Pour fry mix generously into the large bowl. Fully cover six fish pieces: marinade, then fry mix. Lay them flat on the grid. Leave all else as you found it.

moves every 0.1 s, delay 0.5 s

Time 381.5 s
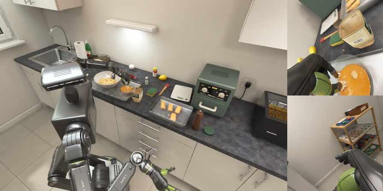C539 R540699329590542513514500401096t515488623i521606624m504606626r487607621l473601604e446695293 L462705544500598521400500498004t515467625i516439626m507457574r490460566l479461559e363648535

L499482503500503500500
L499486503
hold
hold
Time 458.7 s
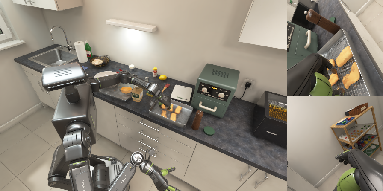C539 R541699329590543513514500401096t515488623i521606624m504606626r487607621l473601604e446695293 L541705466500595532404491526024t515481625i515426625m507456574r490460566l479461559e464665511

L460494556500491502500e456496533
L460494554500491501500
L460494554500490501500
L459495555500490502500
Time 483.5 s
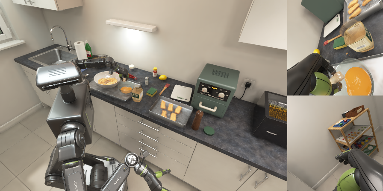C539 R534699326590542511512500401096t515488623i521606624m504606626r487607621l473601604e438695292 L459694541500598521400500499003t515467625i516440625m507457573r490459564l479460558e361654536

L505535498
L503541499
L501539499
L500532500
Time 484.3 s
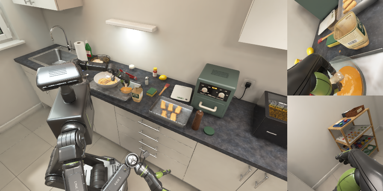C539 R534699326590543511512500401096t515488623i521606624m504606626r487607621l473601604e438695292 L462710540499598521400500499003t515467625i516440625m507457573r490459564l479460558e363653537

L500499500
hold
hold
hold
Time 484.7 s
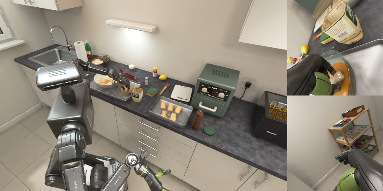C539 R534699326590542511512500401096t515488623i521606624m504606626r487607621l473601604e438695292 L461720540500598521400500499003t515467625i516440625m507457573r490459564l479460558e365653537

hold
Lt500499500i501500500l500500501
Lt500505500i500494500m499500501r500500501
Lt500511500i499490500
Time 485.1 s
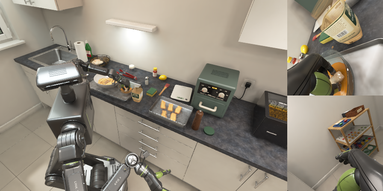C539 R534699326590542511512500401096t515488623i521606624m504606626r487607621l473601604e438695292 L461720540500598521400500499003t515467625i516440625m507457573r490459564l479460558e365654537

Lt500511500i499490500m500500502r500501501
Lm500500501
Lr500500501
hold
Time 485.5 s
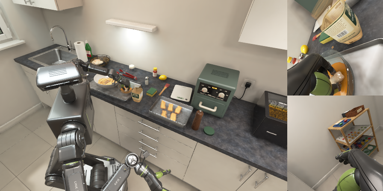C539 R534699326590542511512500401096t515488623i521606624m504606626r487607621l473601604e438695292 L461720540500598521400500499004t515467625i516439626m507457573r490459564l478460558e365654537

hold
hold
hold
hold
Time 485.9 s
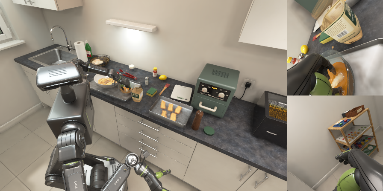C539 R534699326590542511512500401096t515488623i521606624m504606626r487607621l473601604e438695292 L461720540500598521400500499020t515478625i515429626m506457574r490460566l478460559e365654537

hold
hold
hold
hold
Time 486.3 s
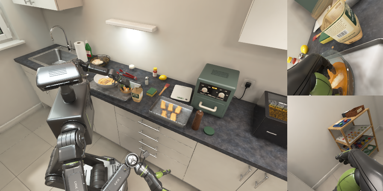C539 R534699326590542511512500401096t515488623i521606624m504606626r487607621l473601604e438695292 L461720540500598521400500499022t515479625i515428626m506457574r490460566l478460559e365654537

hold
hold
hold
hold
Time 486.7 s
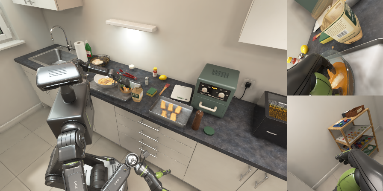C539 R534699326590542511512500401096t515488623i521606624m504606626r487607621l473601604e438695292 L461720540500598521400500499022t515479625i515428626m506457574r490460566l478460559e365654537

hold
hold
hold
L500493500
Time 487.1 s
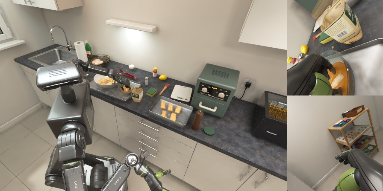C539 R534699326590542511512500401096t515488623i521606624m504606626r487607621l473601604e438695292 L461720540500598521400500499022t515479625i515428626m506457574r490460566l478460559e365654537

L500485500
L499481504
L499480511
L499483516
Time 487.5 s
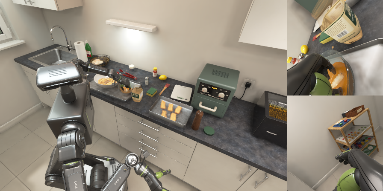C539 R534699326590542511512500401096t515488623i521606624m504606626r487607621l473601604e438695292 L461720540500598521400500499022t515479625i515428626m506457574r490460566l478460559e365654537

L500486519
L500491514
hold
hold
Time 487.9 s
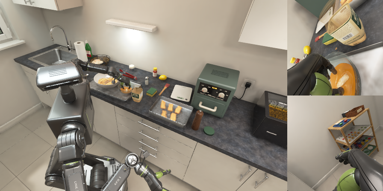C539 R534699326590542511512500401096t515488623i521606624m504606626r487607621l473601604e438695292 L461714542500598521400500499022t515479625i515428626m506457574r490460566l478460559e363654537

hold
hold
hold
L500499489500497500500
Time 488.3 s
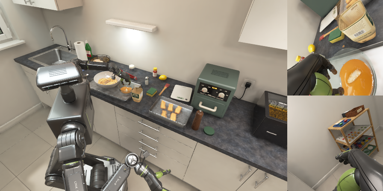C539 R534699326590542511512500401096t515488623i521606624m504606626r487607621l473601604e438695292 L461710548500598521400500499022t515479625i515428626m506457574r490460566l478460559e363653537

L501500479500495500500
L502502475500494500500
L502505476500494500500
L501511484
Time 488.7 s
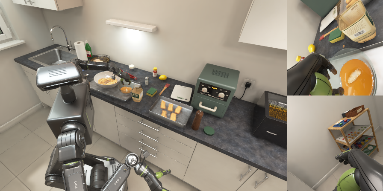C539 R534699326590542511512500401096t515488623i521606624m504606626r487607621l473601604e438695292 L461710548500598521400500499022t515479625i515428626m506457574r490460566l478460559e363653537

L501515493
L500517498e503505502
L500517500e504504501
L500515500
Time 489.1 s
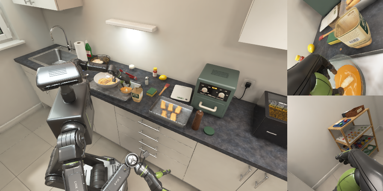C539 R534699326590542511512500401096t515488623i521606624m504606626r487607621l473601604e438695292 L462710540498598521400500491022t515479625i515428626m506457574r490460566l478460559e364653537

L499514500
L500508500
hold
hold
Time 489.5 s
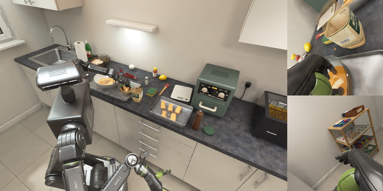C539 R534699326590542511512500401096t515488623i521606624m504606626r487607621l473601604e438695292 L462717537498598521401500490022t515479625i515428626m506457574r490460566l478460559e366654538

hold
Lt501499499
hold
Lt501493500i500506500
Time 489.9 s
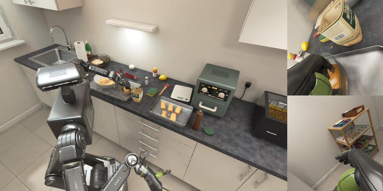C539 R534699326590542511512500401096t515488623i521606624m504606626r487607621l473601604e439696292 L462722537498598521401500490022t514479625i515428626m506457574r490460566l478460559e367654538

L500502501t501495500
L499503502i500507499
L499505502t500495500i500506500
hold
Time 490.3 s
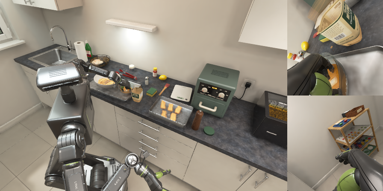C539 R534699326590542511512500401096t515488623i521606624m504606626r487607621l473601604e439696292 L462722537498598521401500490022t514479624i515428626m506457574r490460566l478460559e367654539

Li500503500
L500505502t501499500i500503499
Lt502494499i501508498m500500499r500500499
Lt502490498i502511497m500500497r500500497l501500498
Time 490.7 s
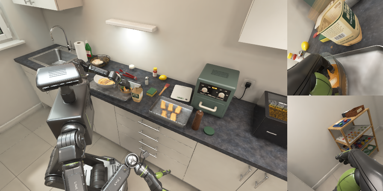C539 R534699326590542511512500401096t515488623i521606624m504606626r487607621l473601604e439696292 L462722537498598521401500490015t515475624i515434625m506457574r490460566l478460559e367654538

Lt502487497i502513496
Lt502489497i501508497m500500497r500500497l501500497
Lt503491498i501506498m500500497r500500497
Lt503494499i501504499m500500497r500500497l500500498
